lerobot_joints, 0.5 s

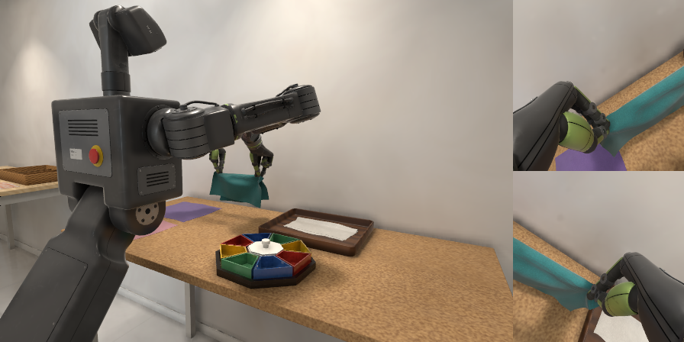R joints 106 29 -109 100 -119 63 -98, 569 -74 199, 7 5 -100, 100 1 7, 0, tips 14 51 120, 22 43 123, 6 58 125, -10 43 56, -22 42 51. L joints 58 26 -43 101 33 -94 46, 571 122 199, 6 -7 -100, -100 1 -6, 0, tips 17 -37 123, 22 -44 124, 6 -46 125, -10 -43 56, -22 -41 51. Torso joints 413. Base. Camera -447 -693 386, 84 52 -14, 53 -85 1
{"right_j1.pos": 106.3, "right_j2.pos": 29.0, "right_j3.pos": -108.6, "right_j4.pos": 99.6, "right_j5.pos": -118.8, "right_j6.pos": 62.7, "right_j7.pos": -98.2, "right_grip.pos": 0, "right_thumb_x.pos": 13.5, "right_thumb_y.pos": 51.1, "right_thumb_z.pos": 120.3, "right_index_x.pos": 22.3, "right_index_y.pos": 43.3, "right_index_z.pos": 123.2, "right_middle_x.pos": 5.9, "right_middle_y.pos": 57.7, "right_middle_z.pos": 124.7, "right_ring_x.pos": -10.5, "right_ring_y.pos": 42.7, "right_ring_z.pos": 55.9, "right_little_x.pos": -22.0, "right_little_y.pos": 42.1, "right_little_z.pos": 51.1, "left_j1.pos": 58.3, "left_j2.pos": 25.7, "left_j3.pos": -42.5, "left_j4.pos": 101.5, "left_j5.pos": 33.2, "left_j6.pos": -94.1, "left_j7.pos": 45.6, "left_grip.pos": 0, "left_thumb_x.pos": 16.6, "left_thumb_y.pos": -37.3, "left_thumb_z.pos": 122.9, "left_index_x.pos": 22.5, "left_index_y.pos": -44.3, "left_index_z.pos": 123.6, "left_middle_x.pos": 5.8, "left_middle_y.pos": -45.9, "left_middle_z.pos": 124.9, "left_ring_x.pos": -10.1, "left_ring_y.pos": -42.8, "left_ring_z.pos": 55.7, "left_little_x.pos": -21.8, "left_little_y.pos": -41.5, "left_little_z.pos": 50.7, "t1.pos": 413.4, "forward.pos": 0.0, "left.pos": 0.0, "turn_left.pos": 0.0}

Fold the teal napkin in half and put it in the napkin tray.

{"right_j1.pos": 105.5, "right_j2.pos": 28.7, "right_j3.pos": -108.9, "right_j4.pos": 99.5, "right_j5.pos": -119.8, "right_j6.pos": 62.4, "right_j7.pos": -97.6, "right_grip.pos": 0, "right_thumb_x.pos": 19.9, "right_thumb_y.pos": 74.1, "right_thumb_z.pos": 106.5, "right_index_x.pos": 17.8, "right_index_y.pos": 31.0, "right_index_z.pos": 116.4, "right_middle_x.pos": 5.6, "right_middle_y.pos": 42.8, "right_middle_z.pos": 116.7, "right_ring_x.pos": -10.7, "right_ring_y.pos": 43.0, "right_ring_z.pos": 55.7, "right_little_x.pos": -21.6, "right_little_y.pos": 42.1, "right_little_z.pos": 51.0, "left_j1.pos": 57.3, "left_j2.pos": 26.1, "left_j3.pos": -42.7, "left_j4.pos": 101.8, "left_j5.pos": 32.7, "left_j6.pos": -93.4, "left_j7.pos": 45.7, "left_grip.pos": 0, "left_thumb_x.pos": 19.8, "left_thumb_y.pos": -68.3, "left_thumb_z.pos": 107.5, "left_index_x.pos": 17.8, "left_index_y.pos": -31.1, "left_index_z.pos": 116.0, "left_middle_x.pos": 3.9, "left_middle_y.pos": -29.6, "left_middle_z.pos": 114.2, "left_ring_x.pos": -10.2, "left_ring_y.pos": -43.0, "left_ring_z.pos": 55.3, "left_little_x.pos": -21.1, "left_little_y.pos": -40.6, "left_little_z.pos": 51.5, "t1.pos": 413.4, "forward.pos": 0.1, "left.pos": -0.3, "turn_left.pos": 0.0}
